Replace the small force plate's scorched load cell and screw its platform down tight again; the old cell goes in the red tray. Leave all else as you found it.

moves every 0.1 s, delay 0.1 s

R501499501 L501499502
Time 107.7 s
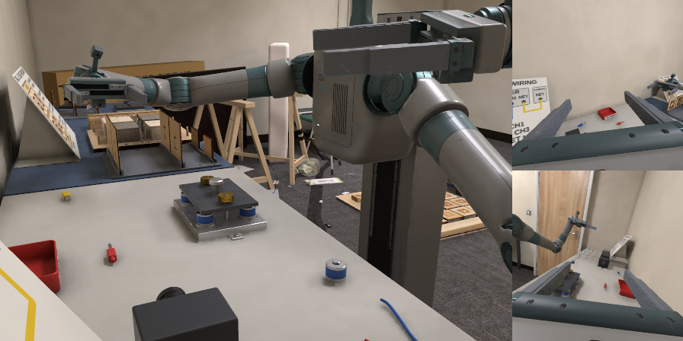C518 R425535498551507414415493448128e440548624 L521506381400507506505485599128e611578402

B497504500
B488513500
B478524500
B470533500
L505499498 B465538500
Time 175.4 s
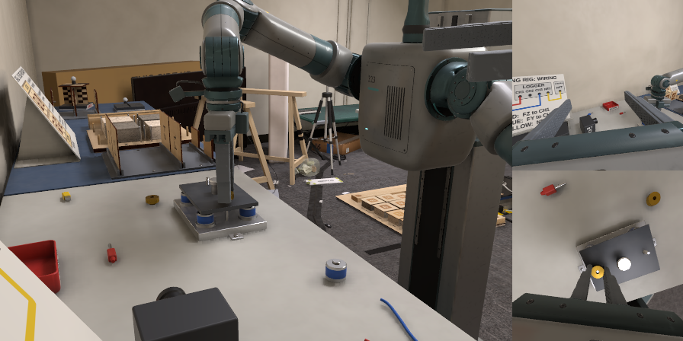C518 R489578457500600500501500600027e490491541 L551506367400507506505485599128e641578387

R500499501499428500500
R500499501499429500500
R500499501499429500500
R500499501499428500500
R500499501499428500500
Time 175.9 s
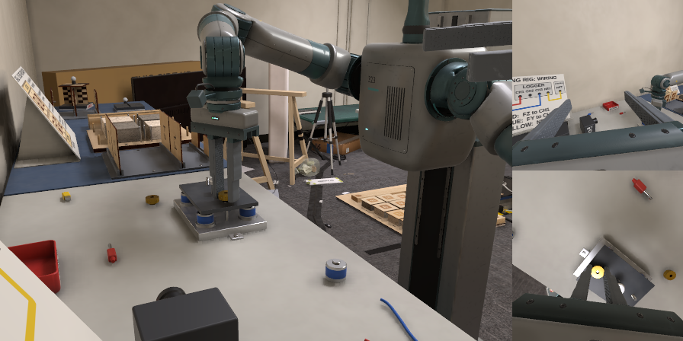C518 R489578458500600500414500551027e487497542 L551506367400507506505485599128e641578387

R500499501500428500500
R500499501500428500500
R501499501500428500500e497513498
R501499501499429500500
R501499501500429500500
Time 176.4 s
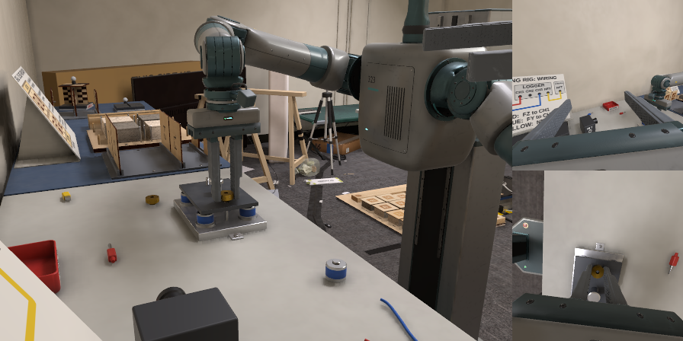C518 R488578458500600500413500451027e484504543 L550506367400507506505485599128e641578387

R501499501500428500500
R501499501500428500500
R501499501500428500500
R501499501500428500500
R501499501500428500500e499510499
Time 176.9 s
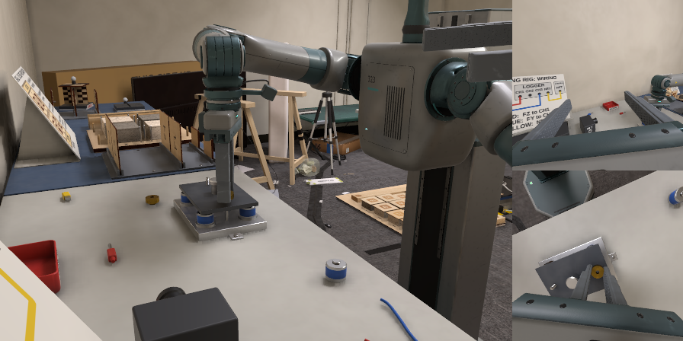C518 R488578457500600500498500400027e483509543 L550506367400507506505485599128e641578387

R501499501500428500500
R501499501500428500500
R501499501500428500500
R501499501500432500500
R501499501500452500500
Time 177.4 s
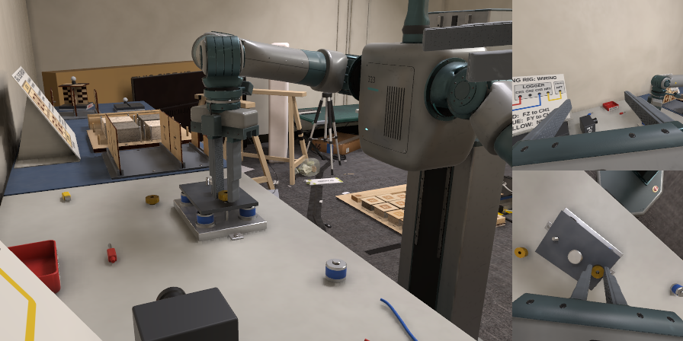C518 R489578457500600500586500448027e482513543 L550506367400507506505485599128e641578387

R500499501500474500500
hold
hold
hold
hold
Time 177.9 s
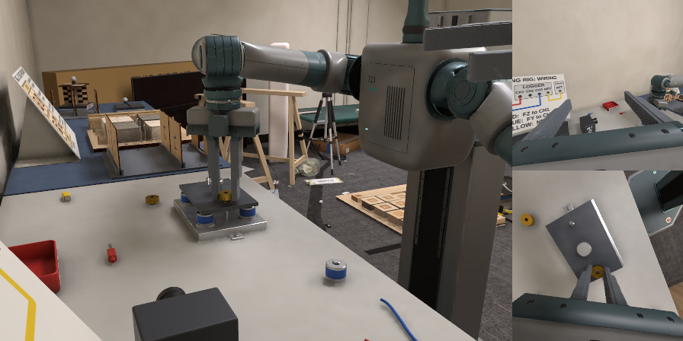C518 R489578457500600500598500478027e482514543 L551506367400507506505485599128e641578387

R500499501500503500510
R501499501500509500500
R501499501500527500500
R501499502500545500500e502493499
R501499502500558500500
R500498502500564500500
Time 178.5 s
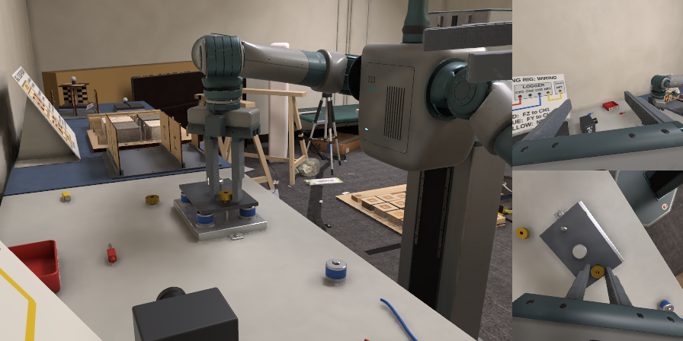C518 R489578457500600500589500454037e482513543 L550506367400507506505485599128e641578387

R500498501500566500500
R501499501500566500500
R501499501500566500500
R501499501499566500500
R500499502499567500500
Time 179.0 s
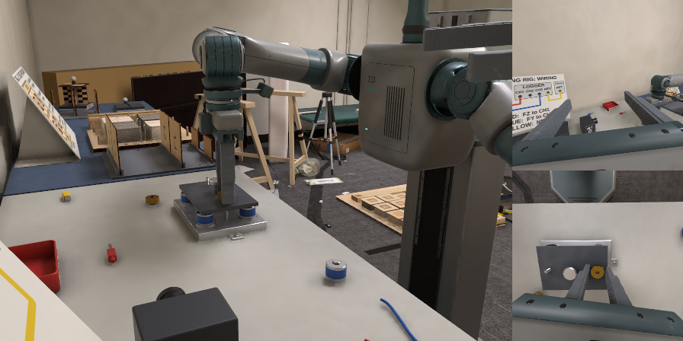C518 R489578457500600500515500401037e483510542 L550506367400507506505485599128e641578387

R500499502500567500500e504488499
R500499501500567500500
R501499501500566500500
R501498501500566500500
R501499501499566500500
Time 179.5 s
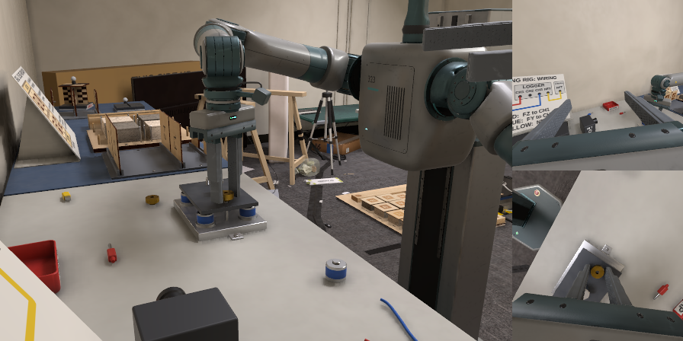C518 R488578457500600500427500432037e484505542 L550506367400507506505485599128e641578387

R500498501499567500500
R500499501500567500500
R501499502500567500500
R501499502500566500500
R501498501500566500500e508485496
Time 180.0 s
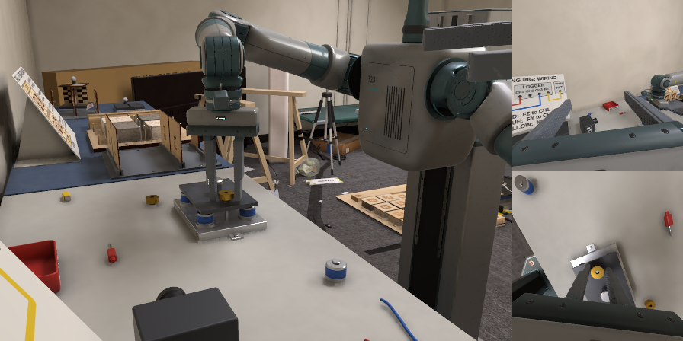C518 R488578457500600500402500522037e485501542 L550506367400507506505485599128e641578387

R500499501500566500500
R500499501500567500500
R501499501500563500500
R501498501499542500500
R500498502500515500483
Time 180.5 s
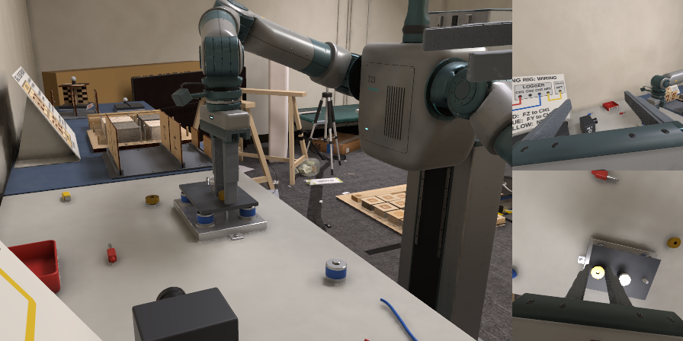C518 R489578457500600500462500592037e488494541 L550506367400507506505485599128e641578387

R500498502500481500500
R500498502500456500500
R500498501500440500500
R500498501499433500500
R500498501499431500500
